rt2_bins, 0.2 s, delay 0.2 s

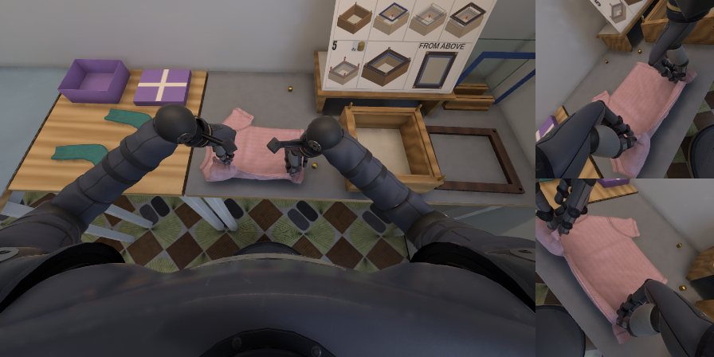R 394 -71 827, -36 2 -93, 90 25 -34, 0, tips 14 39 125, 20 51 126, 4 50 126, -13 47 121, -28 49 109. L 410 114 879, -19 2 -98, -87 45 18, 0, tips 15 -38 125, 22 -50 126, 5 -46 124, -12 -47 122, -28 -49 109. Base. Head 0 66. Camera 110 0 1409, 41 0 -91, 0 -100 0

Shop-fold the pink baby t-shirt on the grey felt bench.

0 133 128 127 128 137 128 255 128 128 128 128 128 128 128 128 128 128 128 128 128 128 128 140 127 123 130 139 128 255 128 128 128 128 128 128 128 128 128 128 128 128 128 128 128 128 128 128 128 128
